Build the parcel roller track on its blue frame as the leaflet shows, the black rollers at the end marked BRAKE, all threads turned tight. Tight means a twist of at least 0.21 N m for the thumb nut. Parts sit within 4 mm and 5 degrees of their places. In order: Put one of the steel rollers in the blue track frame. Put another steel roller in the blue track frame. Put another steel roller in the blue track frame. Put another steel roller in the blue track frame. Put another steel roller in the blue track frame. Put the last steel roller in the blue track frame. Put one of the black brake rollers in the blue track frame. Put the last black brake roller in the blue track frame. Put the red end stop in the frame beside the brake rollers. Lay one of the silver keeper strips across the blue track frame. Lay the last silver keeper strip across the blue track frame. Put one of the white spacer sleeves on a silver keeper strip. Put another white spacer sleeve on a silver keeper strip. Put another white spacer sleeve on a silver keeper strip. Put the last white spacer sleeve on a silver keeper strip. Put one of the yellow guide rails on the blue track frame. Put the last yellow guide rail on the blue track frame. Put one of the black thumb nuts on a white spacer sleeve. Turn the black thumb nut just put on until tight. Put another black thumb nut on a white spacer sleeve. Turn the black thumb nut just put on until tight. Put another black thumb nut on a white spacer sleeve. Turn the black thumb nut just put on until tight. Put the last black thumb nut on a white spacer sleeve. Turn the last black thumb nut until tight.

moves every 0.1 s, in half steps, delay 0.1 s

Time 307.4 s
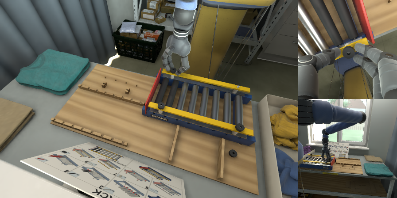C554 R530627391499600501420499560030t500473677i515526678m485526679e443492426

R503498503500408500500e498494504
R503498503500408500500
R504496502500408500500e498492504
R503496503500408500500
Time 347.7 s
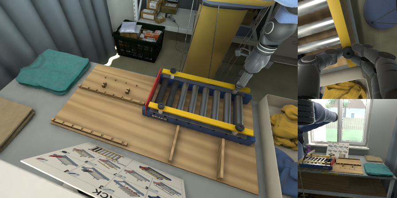C554 R603627366500600500568500573019t500478677i515519678m485520678e508492372

R502498505502588501500e497506501
R504498506502586501500t500503498i500500501
R504498506500586500500t500502499m500498499e490522502
R504498506500590500500
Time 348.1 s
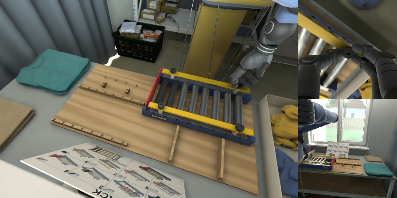C554 R603627367500600500600500505019t500478677i515520678m485521678e506496373

R505498504500592500500t500503499i500499499m500497499e488524503
R506500502500592500500
R506498502500592500500
R504498502500588500500t500501500i500500501m500499500e490522502
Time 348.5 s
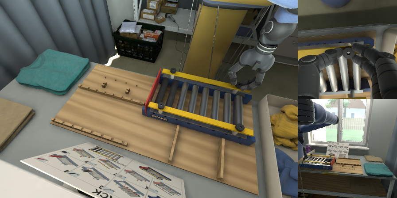C554 R603627367500600500579500439019t500479676i515520678m485521678e504502373

R504500502500580500500t500499500i500501501m500501500
R504498502500552500500t500498500i500502500m500502500
Rt500497500i500504500m500504500
Rt500496500i500505500m500505500
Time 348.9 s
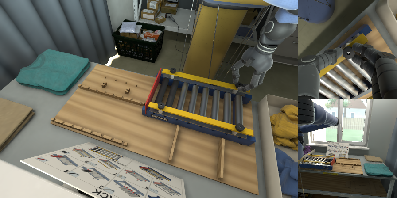C554 R603627367500600500542500409023t500477677i515521678m485523678e504505373

Rm500502500
Ri500503500m500501500
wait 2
R503498503
hold
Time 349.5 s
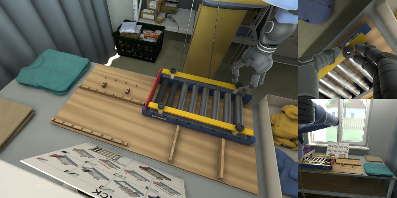C554 R603627367500600500542500409030t500473677i515526679m485526678e504504373

hold
hold
R501498498500464500500e498490499
R501496498500428500500
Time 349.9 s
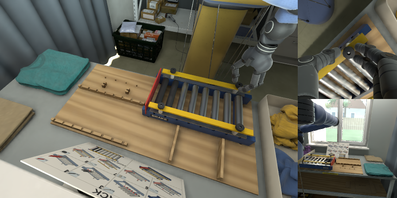C554 R603627367500600500552500415030t500473677i515526679m485526678e504503373

R501496498500414500500
R500498500499410502500e505478498
R502498501499408502500
R504496500500408500500e510474498
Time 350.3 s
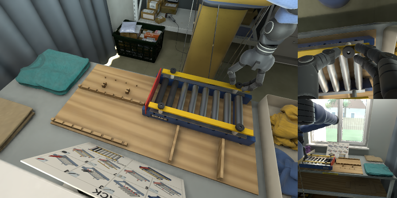C554 R603627367500600500594500467030t500473677i515526679m485526678e506499373

R503498499500408500500
R503498499500408500500e507476499
R502498501500408500500
R502498501500408500500
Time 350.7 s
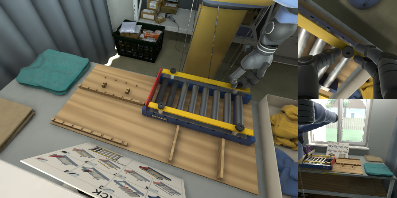C554 R603627366500600500593500537030t500473677i515526679m485526678e508493372

R502498501500406500500e512474498
R504498500500404500500
R506496500500404500500
R504498502500406500500e513474499
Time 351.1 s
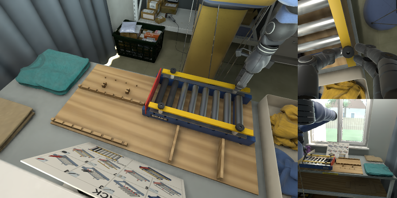C554 R603627366500600501544499590030t500473677i515526679m485526678e511487371

R504498500498404499500
R504498502498404499500
R504496502500404500500e518470499
R506498502500404500500
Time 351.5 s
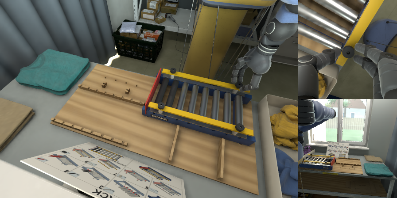C554 R604627366500600501472499596030t500473677i515526679m485526678e515480371

R504498502500404500500
R503498503499404502500e518472499
R503498503500404500500
R503498503500406500500e522468500
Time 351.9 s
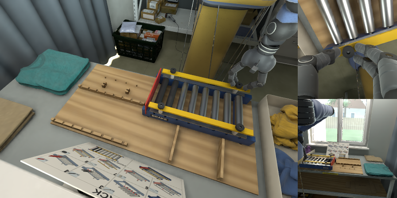C554 R604627366500600501414499551030t500473677i515526679m485526678e520474371

R503498503500406500500
R504496502500404500500
R504498502500404500500
R501498503500404500500e521472502
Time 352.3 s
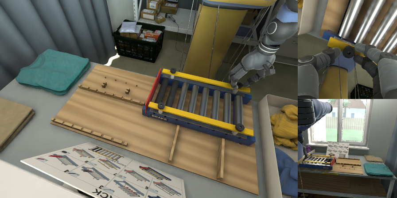C554 R604627366500600501402500480030t500473677i515526679m485526678e526467371

R501498503500404500500
R500498504500404500500e521472502
R501498503500406500500
R501498503500412500500e523472503
